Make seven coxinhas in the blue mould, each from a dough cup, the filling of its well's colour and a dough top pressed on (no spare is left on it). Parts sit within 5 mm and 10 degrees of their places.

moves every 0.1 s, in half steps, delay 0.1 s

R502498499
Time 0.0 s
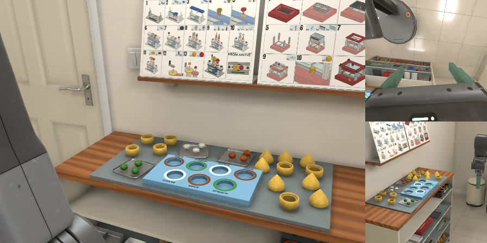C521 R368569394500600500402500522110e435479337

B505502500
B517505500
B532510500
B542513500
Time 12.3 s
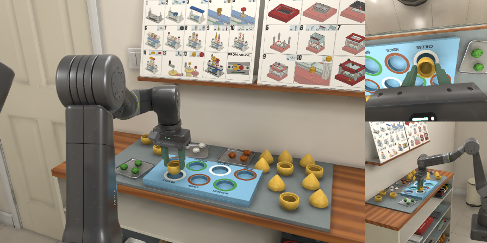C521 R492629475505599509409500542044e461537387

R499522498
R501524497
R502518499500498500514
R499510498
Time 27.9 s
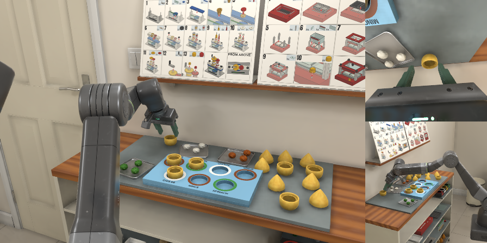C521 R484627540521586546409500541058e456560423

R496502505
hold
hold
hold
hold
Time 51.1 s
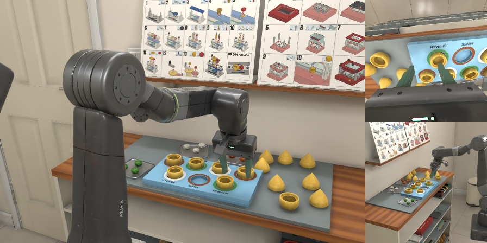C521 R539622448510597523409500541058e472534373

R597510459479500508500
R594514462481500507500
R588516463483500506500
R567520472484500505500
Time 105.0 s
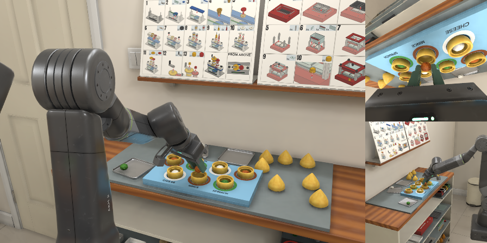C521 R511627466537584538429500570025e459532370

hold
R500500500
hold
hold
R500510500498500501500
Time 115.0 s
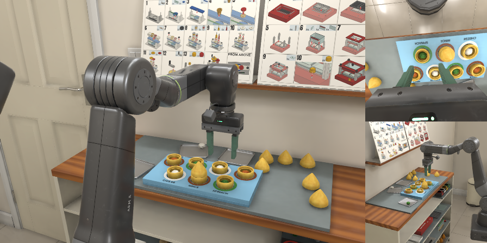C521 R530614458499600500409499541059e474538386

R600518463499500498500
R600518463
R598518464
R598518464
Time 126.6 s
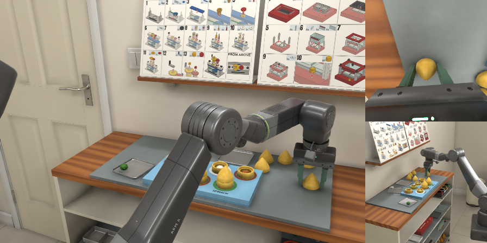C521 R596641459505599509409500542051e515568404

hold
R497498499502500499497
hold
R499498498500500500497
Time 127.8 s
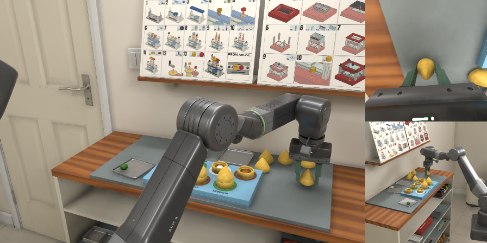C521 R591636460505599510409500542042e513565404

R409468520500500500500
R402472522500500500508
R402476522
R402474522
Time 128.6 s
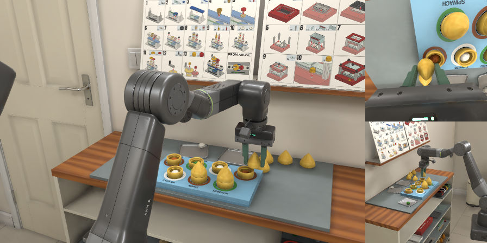C521 R552626470505599510409500542040e488548398

R474502504
hold
R499498498
hold
hold
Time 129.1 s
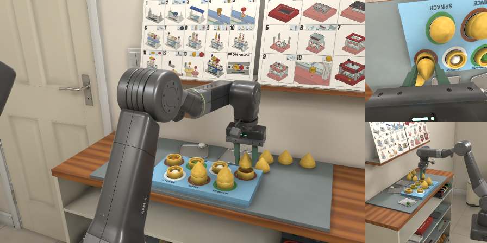C521 R548627471504599510409500541041e485547398

hold
R500514500499500498500
R502526499499500498519
R500520500
hold
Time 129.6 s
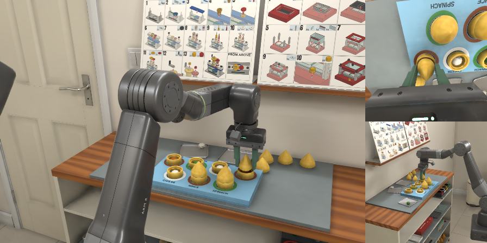C521 R548630471505599509409500541041e485547399

hold
hold
hold
R499478498503500498500
R499454498508500497500
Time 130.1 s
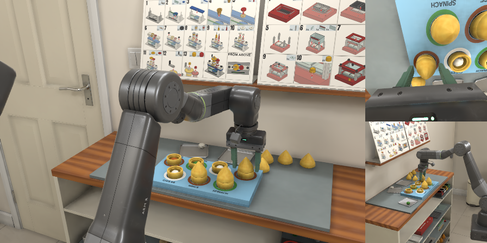C521 R548631471505599509409500541060e486547399

R506430498513500494500
R519424504516500492500
R548440512518500491500
R574470519519500493500
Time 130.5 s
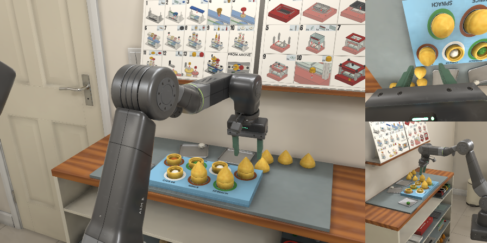C521 R550618471509598518409501541060e483544393

R586500524517498494500
R589518521518500491500
R590528523518500491500
R589528521518500491500
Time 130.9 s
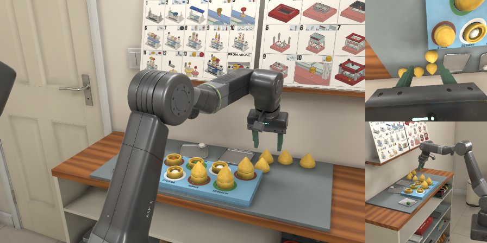C521 R566616476513595529409500541060e492548396

R589530524519500493500
R588528522521500492500
R585528522520500490500
R575528521518500491500
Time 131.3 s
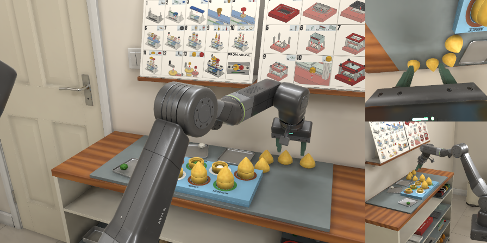C521 R588623481519588544409499541060e503557401

R556526521515500493500
R537522517511502495500
R515510509
hold
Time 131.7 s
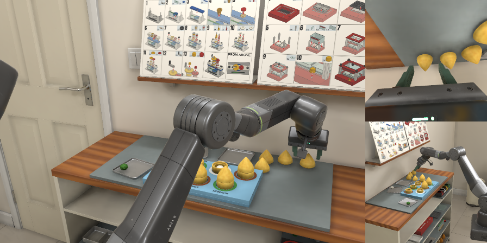C521 R602629486523582553409500541060e512564404

hold
hold
R504518510502500499500
R509536522501500497497
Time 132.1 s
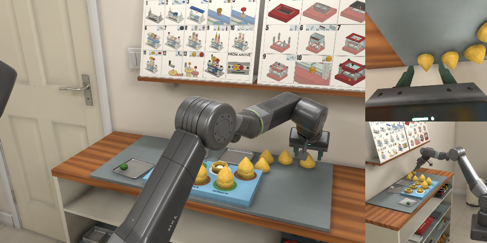C521 R602630486524581553409500541060e512565404

R511544529
R509536525
R504520514
R500504504
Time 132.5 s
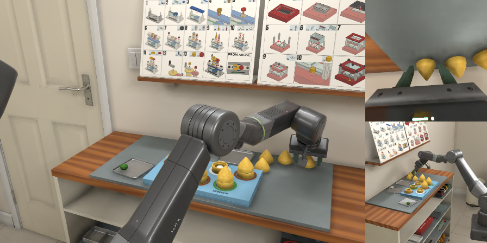C521 R605639492524581553409500541060e515571408

R497496499502500499497
hold
R499498498500500500497
hold
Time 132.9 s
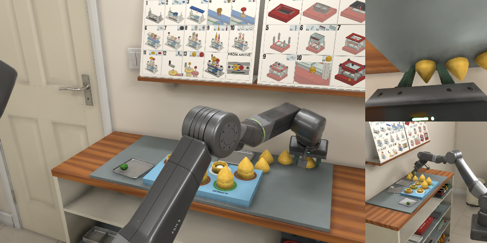C521 R605639492525581554409501541054e515572409

R499498498500500500497
hold
R497496499500500500497
hold
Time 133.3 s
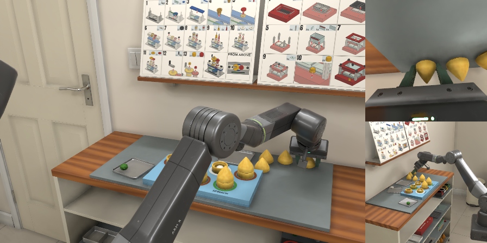C521 R605639492525581553409500541049e516572409

R496498498500500500497
hold
R499496498502500499497
hold
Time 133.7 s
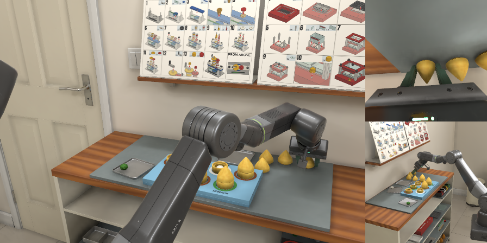C521 R605639492524581553409500541046e516572409

hold
R497498499500500500497
hold
hold
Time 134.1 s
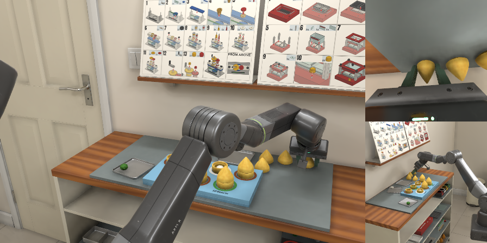C521 R605639492525581554409500541043e516572409

R497496499500500500497
hold
hold
R498498497
R497494495
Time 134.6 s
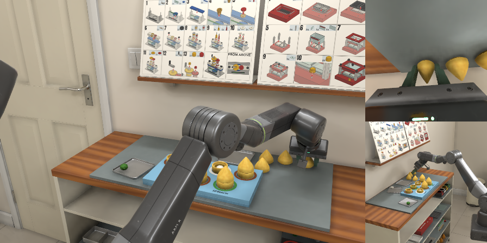C521 R605639493525581554409500541041e516572409

R491478486
R482460476
R461444468
R439440468
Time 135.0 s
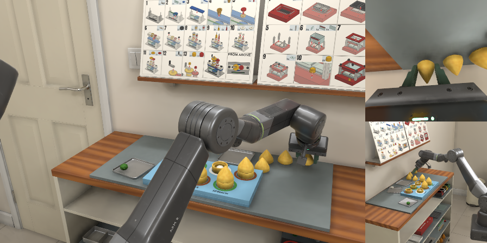C521 R602634489525581554409500541041e514568406

R416452480
R401470494
R396482504
R394488508
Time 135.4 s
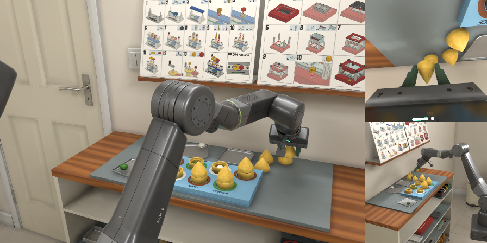C521 R584625486525581554409500541041e501554399

R393492511
R393492511
R395492510
R393492511
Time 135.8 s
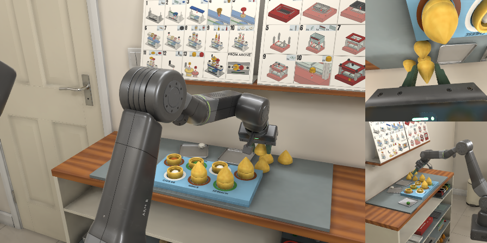C521 R561624489525581554409500541041e487546395

R393492511
R393492511
R395490510
R396492512
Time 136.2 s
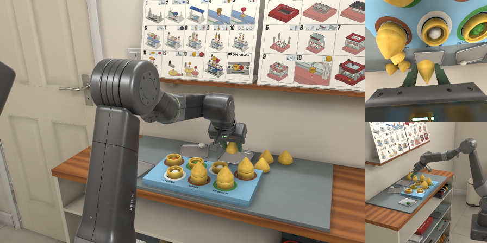C521 R541623491525581554409500542041e475540390

R394492513
R393492511
R395492510
R395494510
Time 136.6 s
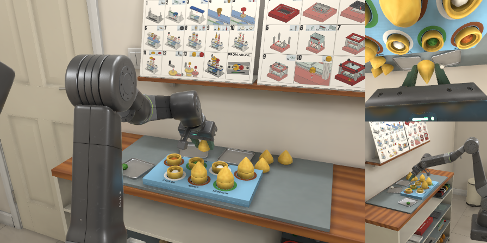C521 R515621494525581554409501542041e465537386

R399500509
R408508509
R433522507
R462530503
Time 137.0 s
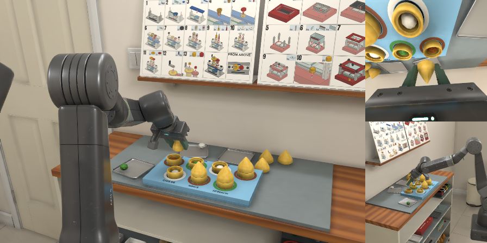C521 R494622497525581554409501542041e458536384

R484520501
hold
R501498497
hold
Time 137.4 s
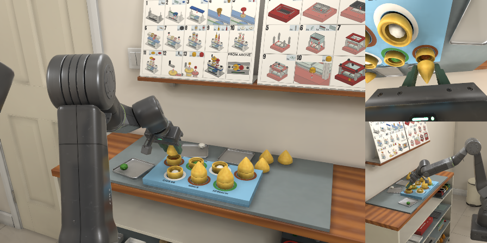C521 R490626497525581554409500541041e457537386

hold
hold
R503498498
hold
hold
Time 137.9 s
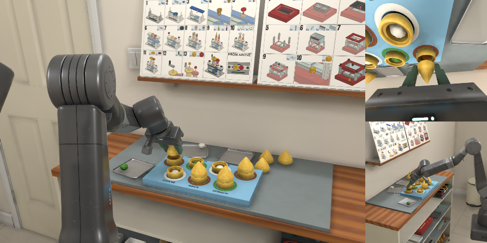C521 R491626497525581554409500541041e457537386

hold
R500512500498500501500
R498526501498500501519
R498520501
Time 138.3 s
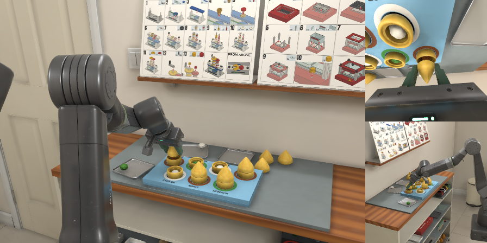C521 R491628497524581553409500541041e457537387

hold
hold
hold
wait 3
R501474497501504502500
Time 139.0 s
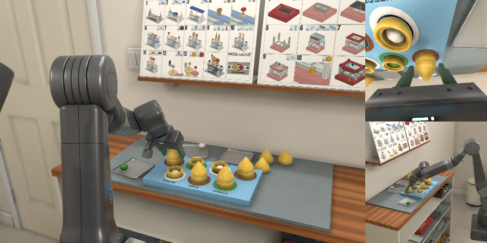C521 R491630498524581553409500541060e457538388

R503448498499508503500
R515424498497512502500
R531418500497516502500
R563440498497516502500
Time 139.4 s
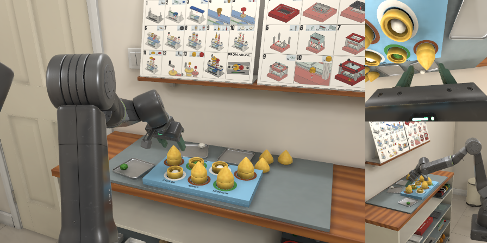C521 R492620498526582551411499546060e457536385

R592476499497516502500
R606506499497518502500
R606518499497518502500
R606524499497518502500
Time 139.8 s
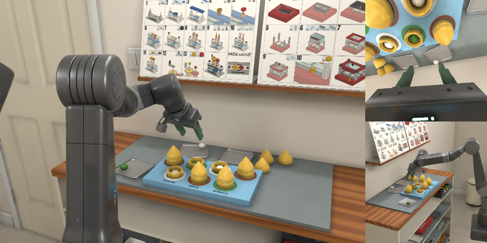C521 R507612498530584546417499556060e462538388

R606524499497518502500
R606524499497518502500
R604524500497516502500
R604524500497516502500
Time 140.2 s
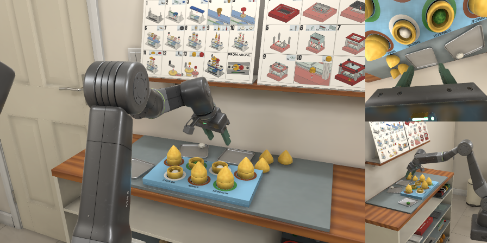C521 R533619498534586538426499568060e471543397

R604524500497518502500
R602524499497518502500
R594526499498516501500
R572526502498514501500
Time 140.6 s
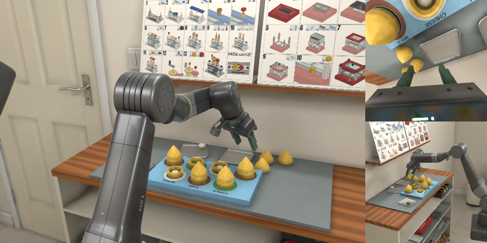C521 R554624498536588532435499576060e483551407

R547522503498510501500
R523512502
hold
hold
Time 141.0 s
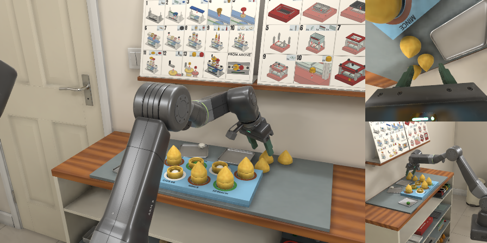C521 R568630499537589527442500581060e490558412

hold
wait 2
R497498499
R496496500
hold
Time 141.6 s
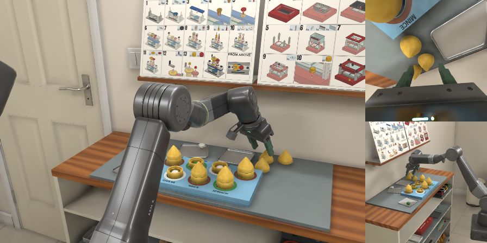C521 R568630499537589528441500581060e490558412

hold
R499498498500502500500
hold
R503510501
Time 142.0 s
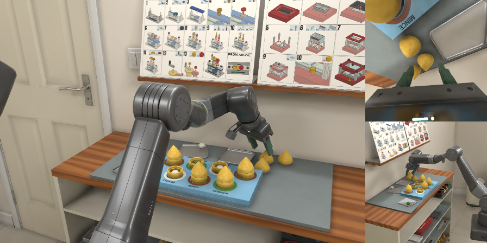C521 R568629499538589527442500581060e489558412

R513530506
R521544510500500500497
R520546513
R513532509
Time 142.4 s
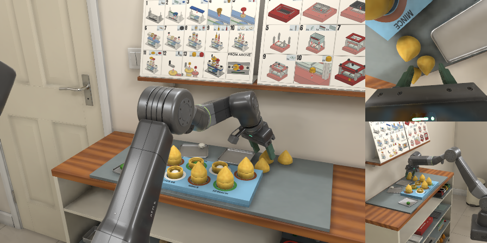C521 R571635500538589527442500582060e492561415

R505514504501500497497
hold
hold
R496496498500500500497
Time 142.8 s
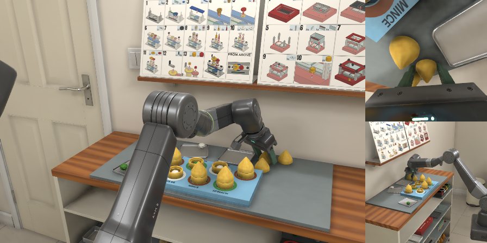C521 R573640502538588527442500582054e493564417

hold
R499498498500500500497
hold
R499500498500500500497
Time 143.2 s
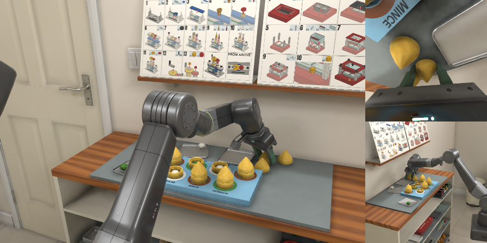C521 R572640502538588527442500582049e493564417

hold
hold
R499498498500500500497
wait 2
R499498498500500500497
hold
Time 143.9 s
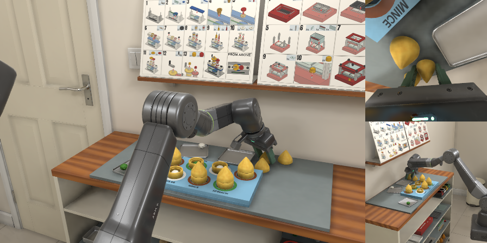C521 R573640502538588527442500582044e493564417

R497494499
R493474497500496500500
R482452495500490500497
R455442488502484499496
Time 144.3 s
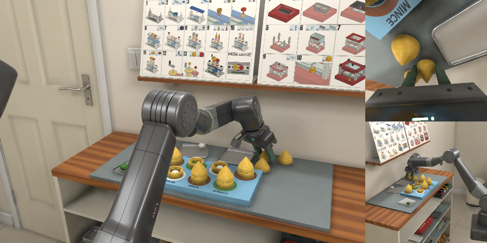C521 R572636501537589528440500580042e493563416

R424446484502480499508
R403460481500478500500
R394478479498476501508
R391490477500476500500
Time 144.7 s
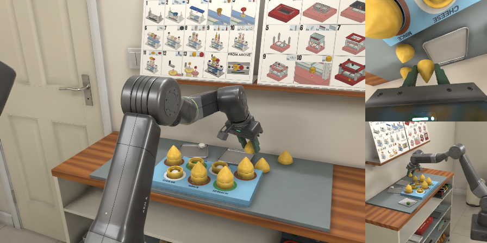C521 R555627498533588534429500570040e484553408

R391490477500476500500
R391490477500478500500
R392490479499478503500
R393492478499476503500
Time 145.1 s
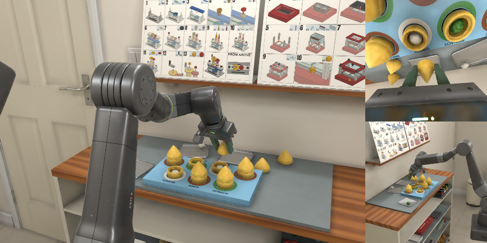C521 R534625494528588538419500558040e473543397

R401494478500478500500
R423502483500482500500
R446510489500486500500
R472508494
